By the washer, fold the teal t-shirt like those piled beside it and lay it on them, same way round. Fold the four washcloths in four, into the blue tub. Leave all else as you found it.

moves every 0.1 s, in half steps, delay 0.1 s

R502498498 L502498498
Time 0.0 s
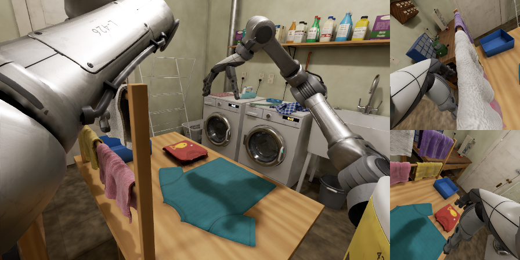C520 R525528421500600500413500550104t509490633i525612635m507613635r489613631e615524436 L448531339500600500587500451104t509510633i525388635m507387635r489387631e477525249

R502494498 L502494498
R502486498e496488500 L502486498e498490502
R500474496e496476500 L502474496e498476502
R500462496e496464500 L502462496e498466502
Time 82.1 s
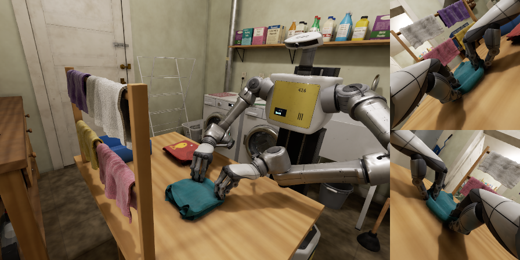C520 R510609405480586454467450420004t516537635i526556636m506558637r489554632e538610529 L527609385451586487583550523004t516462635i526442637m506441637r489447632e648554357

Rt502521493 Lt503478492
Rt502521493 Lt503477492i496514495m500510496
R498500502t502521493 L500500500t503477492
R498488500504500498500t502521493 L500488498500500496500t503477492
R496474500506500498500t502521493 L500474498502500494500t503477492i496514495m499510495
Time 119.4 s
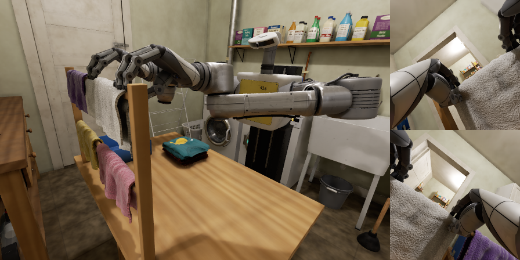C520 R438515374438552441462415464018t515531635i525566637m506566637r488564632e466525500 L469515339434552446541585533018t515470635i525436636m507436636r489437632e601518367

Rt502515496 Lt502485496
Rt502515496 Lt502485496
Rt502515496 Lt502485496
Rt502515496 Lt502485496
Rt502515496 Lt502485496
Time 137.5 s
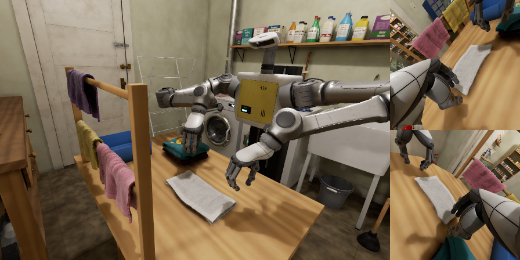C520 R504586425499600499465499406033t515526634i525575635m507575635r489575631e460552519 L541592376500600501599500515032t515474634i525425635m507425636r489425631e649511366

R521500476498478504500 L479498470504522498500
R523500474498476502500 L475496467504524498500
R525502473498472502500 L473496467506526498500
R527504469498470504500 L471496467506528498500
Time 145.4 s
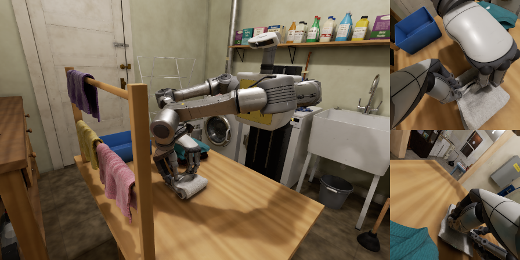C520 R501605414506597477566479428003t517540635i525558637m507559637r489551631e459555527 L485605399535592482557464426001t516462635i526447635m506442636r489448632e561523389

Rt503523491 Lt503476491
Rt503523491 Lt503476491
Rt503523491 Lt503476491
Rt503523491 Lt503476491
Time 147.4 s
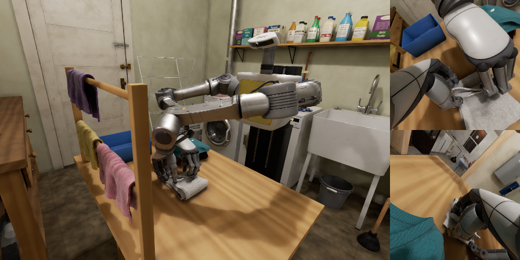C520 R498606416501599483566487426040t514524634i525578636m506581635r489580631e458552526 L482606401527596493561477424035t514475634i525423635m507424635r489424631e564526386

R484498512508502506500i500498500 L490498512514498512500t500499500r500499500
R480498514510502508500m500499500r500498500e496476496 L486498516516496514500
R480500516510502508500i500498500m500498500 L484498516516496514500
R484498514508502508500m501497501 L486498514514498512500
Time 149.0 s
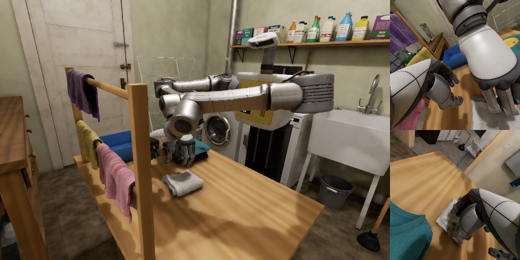C520 R494595417492600500566505425036t514524634i525576636m506577635r489577632e458538520 L474583401491599515584515448034t514474634i525424635m507424635r488423631e583515374

R523494472506500502500 L519444470500470512500
R525496469506500502500 L523442466498470512500e540420503
R527496465506500500500 L525442463498470512500
R529496465506500500500 L525440461498470514500
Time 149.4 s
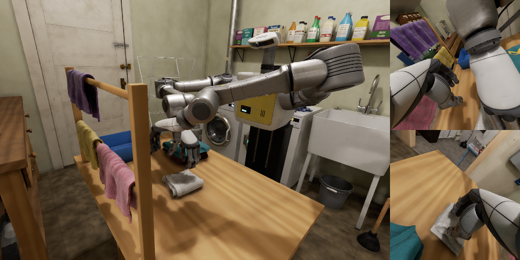C520 R498594410491600505566509425036t514524634i525576636m506577635r489577632e461537510 L477571393479597511592523468034t514474634i525424635m507424635r488423631e593497375

R531496461506502500500 L527440459500470512500
R533496457506502502500 L531436455500470512500
R533498455506500502500e533492441 L535436451498470512500
R527496465 L529446459498476508500
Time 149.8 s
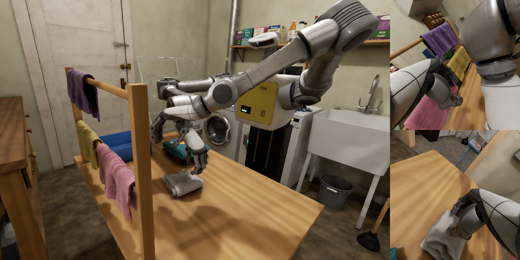C520 R505594401491599510565514425036t514524634i525576636m506577635r489577632e467536497 L483557383468595505594533488034t514474634i525424635m507424635r488423631e595469389

R514498484 L516474478498486502500
L504498494498496500500
hold
R500498504500500500500
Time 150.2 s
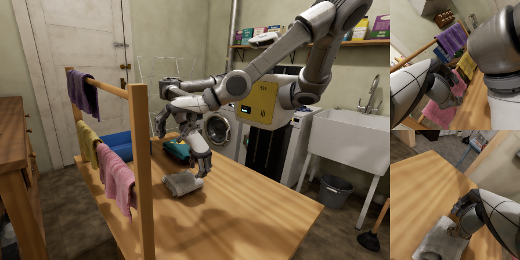C520 R507594398491599510565514425036t514524634i525576636m506577635r489577632e469535494 L485554379466594503594534494034t514474634i525424635m507424635r488423631e595465393

hold
hold
hold
hold
L500500506
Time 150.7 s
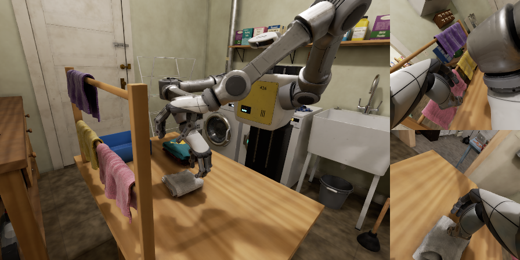C520 R507594399491599511565514426036t514524634i525576636m506577635r489577632e469535494 L485554379466594503594534493034t514474634i525424635m507424635r488423631e595465393

hold
hold
hold
Le502514486
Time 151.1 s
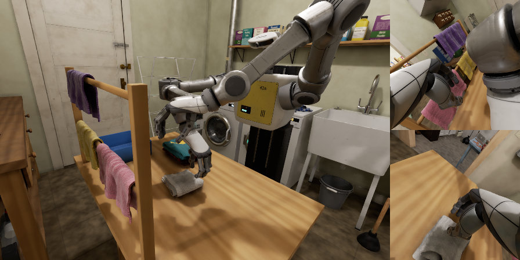C520 R507594399491599511565514425036t514524634i525576636m506577635r489577632e469535495 L485554380466594503594534493034t514474634i525424635m507424635r488423631e595464394

Le506518482
Le506518480
hold
hold
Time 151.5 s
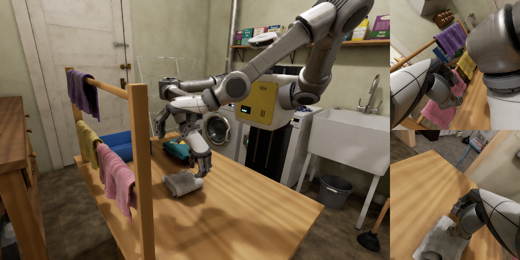C520 R507594399491599511565514425036t514524634i525576636m506577635r489577632e469535495 L485554380466594503594534493034t514474634i525424635m507424635r488423631e596466392

hold
hold
R494502496500504500500 L506496496500500496500
R486506492502506502500 L512496486498502494500
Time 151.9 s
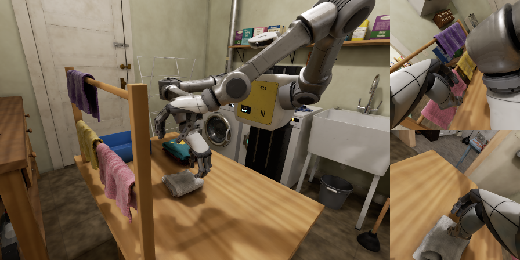C520 R507594399491599511565514425036t514524634i525576636m506577635r489577632e469535495 L485554380467594503594534493034t514474634i525424635m507424635r488423631e596466392

R480512488502508502500 L519498476498502492500
R478514486502510502500 L521500474500502492500
R478518488504510504500 L523496472500504490500e535548455
R480520488504510504500 L525496469498504488500e533550457
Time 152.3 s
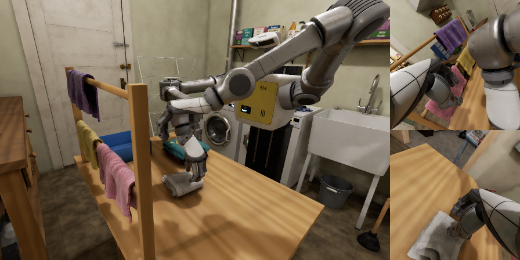C520 R502597396491599513560516421036t514524634i525576636m506577635r489577632e470536493 L489554374472596502596528492034t514474634i525424635m507424635r488423631e602470385

R486522492504512504500 L527496469498504488500e529548461
R490522496504512504500 L527496467498504488500e521544468
R496524498 L527496467498504488500
R500526502500502502500 L525496469498504488500
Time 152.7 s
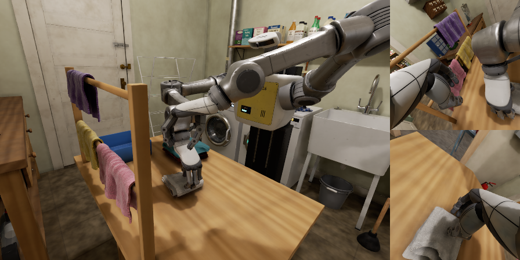C520 R499603393489598518553521418036t514524634i525576636m506577635r489577632e472539490 L495554365482598502598518488034t514474634i525424635m507424635r488423631e610480377

R500524504 L521496472498504490500
R500522502 L519496476498504490500
R500520502 L518496478498502490500
R500518504 L514498482500502492500
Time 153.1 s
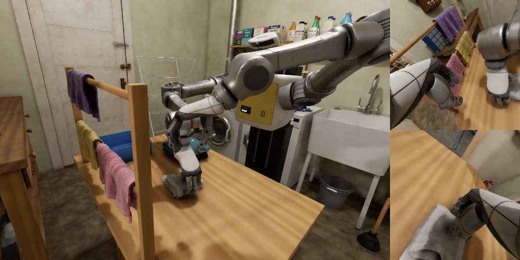C520 R499608393489598517552521417036t514524634i525576636m506576635r489577631e472542490 L500554359490599501598510485034t514474634i525424635m507424635r488423631e612484375

R500512504 L508498492
Rm501501501
L500498504
Rt500501500
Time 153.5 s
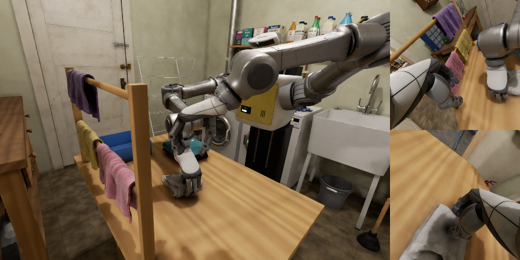C520 R499609393489598517552521417035t514524634i525576636m506575634r489577631e473542490 L501554358491600502598509485034t514474634i525424635m507424635r488423631e612485374

Rm500503502
Ri499501499
L500498502
Rm500504502 L498498502
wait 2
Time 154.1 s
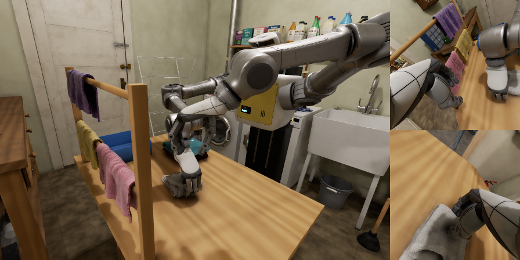C520 R499609393489598517552520417036t514524634i524577635m507575635r489577631e473542490 L501554358491600502598509485034t514474634i525424635m507424635r488423631e612485374

Rm500505502
Rt500501499
R500504506502500500500t501504500i501498501m500498501r500496500
R498504506504500502500t501505500i501497501m500496501r500495500
R498504508508500504500i500496500r500494500
R498504508508500504500t501505500i500494500m500496501r500494500
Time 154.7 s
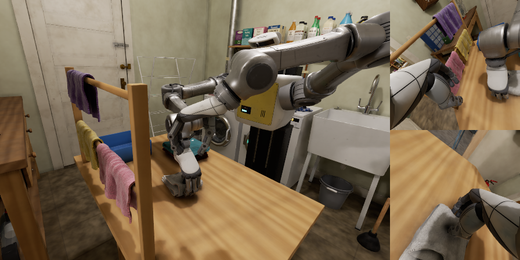C520 R499609394488597519552522418031t515527634i525575636m506572635r489573632e473542489 L501554358492600502598509485034t514474634i525424635m507424635r488423631e612485374

R498504508508500504500t501505500i500494500m500496500r500494500
R498504508508500504500t501505500i500495500m500496501r500494500
R498504508508500504500t501506500i500494500m500496501r500494500
R498504508508500504500t501506500i500494500m500496501r500494500
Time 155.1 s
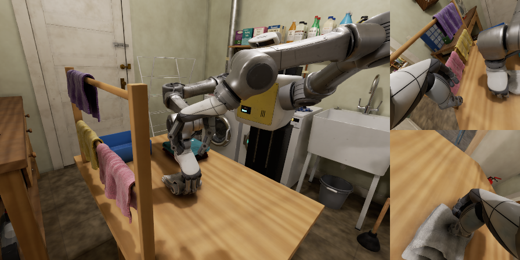C520 R498609394485596524551528419022t515530635i525569636m506566635r489567632e474541487 L501554357491600502598509485034t514474634i525424635m507424635r488423631e612485374

R498504508506500504500t501507499i500494499m500495500r500494499
R498504508506500504500t500503499i500493499m500495500r500493499e508492490
R498504508508500504500i500493499m500495500r500494499
R498504508508500504500m500495500r500494500
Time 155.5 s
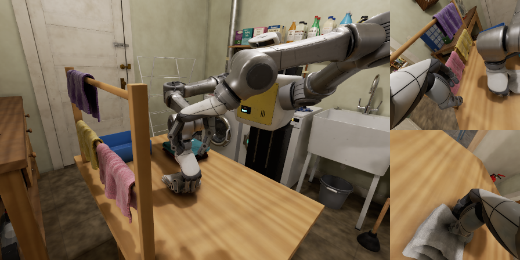C520 R498609395482594528550534420016t515530635i525564636m506561635r489560632e475539485 L501554358492600502598509485034t514474634i525424635m507424635r488423631e612485374

R498502508506500504500i499494500m500495500r500494500
Ri499494500m500495500r500494500
Ri499494500m500495500r500495499
Ri500492498m500494499
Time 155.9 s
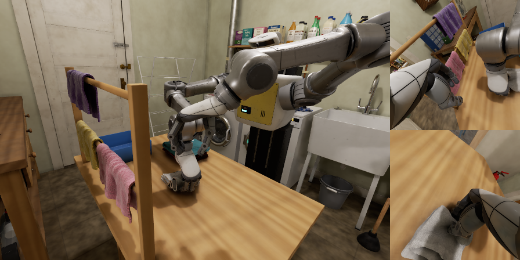C520 R497609396480593531550537422014t515527635i525558637m506556636r489554632e477538484 L501554358492600502598509485034t514474634i525424635m507424635r488423631e612485374

Rt502511498i499495498m500498499
Rt502519496i498492497m500497498
Rt503526494i497490496m500495497
Rt503526493
Rt503526493i498489495m499494497
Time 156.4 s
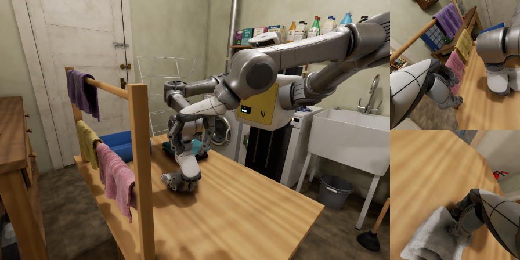C520 R497610396480593532549538422011t515528635i525555636m507555635r488553632e477538484 L501554358492600502598509485034t514474634i525424635m507424635r488423631e612485374

Rt503525493
R500492504t503525493
R498474506t503525493i497489496
R496456510t503525493
R494442512t503525493m500493497
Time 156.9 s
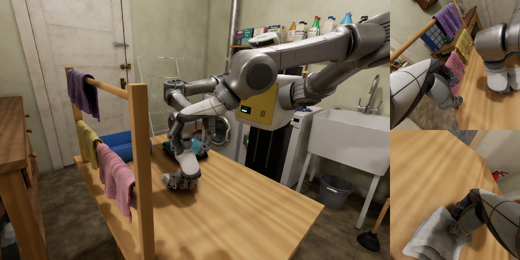C520 R497606397480593532550538422010t515529635i526555636m506556636r488553632e476536484 L501554357492600502598509485034t514474634i525424635m507424635r488423631e612485374

R490436514t503525493
R486432518500498500500t503525493i497489496
R479428524498496498500t503525493m499492497
R471422529498496498500t503525493e481456526
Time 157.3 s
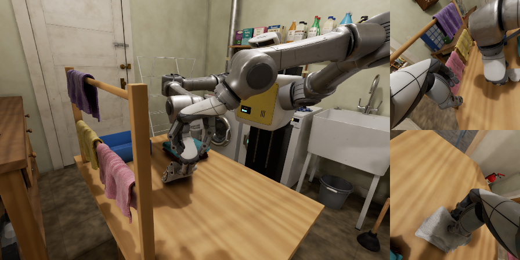C520 R494593399479593531550537422009t515530635i526555636m507556636r488553632e473530487 L501554357492600502598509485034t514474634i525424635m507424635r488423631e612485374

R463422533498494498500t503526492i497489495m499491496
R457428537498492498500t503526492i497489495m499491496
R451440539498494498500t503526492
R447452543498494496500t503526492
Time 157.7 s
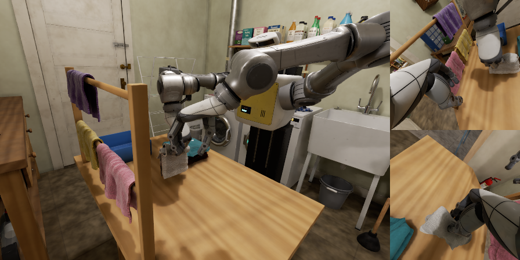C520 R486577406480594527555534423009t515530635i526554636m507556636r488553632e468521496 L501554358492600502598509485034t514474634i525424635m507424635r488423631e612485374

R443460545498494496500t503526492
R439466549498494498500t503526493
R437470549498496498500t503526493e481492546
R435472549496496496500t503526493e483488544
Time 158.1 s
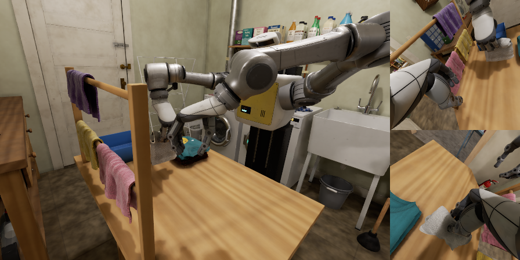C520 R472569417481595524558531425009t515530636i527554636m506556637r488553632e462517509 L500554358492600502598509485034t514474634i525424635m507424635r488423631e612485374

R435476549496494496500t503526493e485494540
R435480547t503525493
R439486545498496498500t503525492
R443488543498496498500t503525492
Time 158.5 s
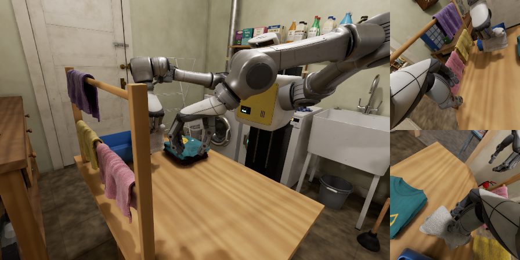C520 R460565425482596521561528426009t515531636i527554636m506556637r488553632e459516517 L500554358492600502598509485034t514474634i525424635m507424635r488423631e612485374

R445492539498496498500t503525492
R451494535t503525492
R467498525500498498500t503525492
R486500514t503525493
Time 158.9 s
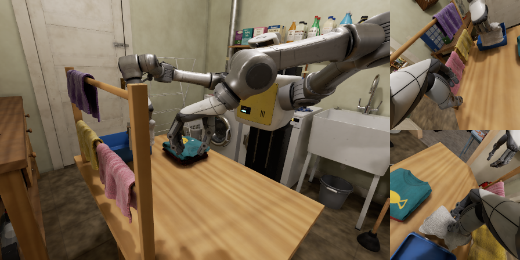C520 R448564433483597519563526427009t515531635i527554636m506556637r488553632e457518525 L500554358492600502598509485034t514474634i525424635m507424635r488423631e612485374

R498498504t503525493
Rt503525493
Rt503525492
Rt503525492
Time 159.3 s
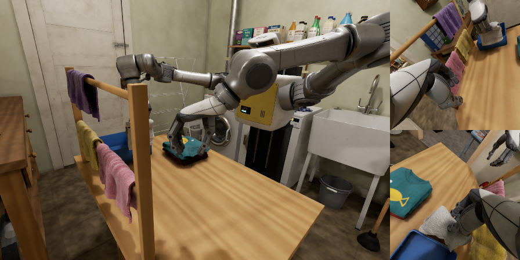C520 R447564434483597519563526427009t515531636i527554636m506556637r488553632e457518525 L500554358492600502598509485034t514474634i525424635m507424635r488423631e612485374

Rt503525492
R504500502t503525492
Rt503525493
R502498502t503525493
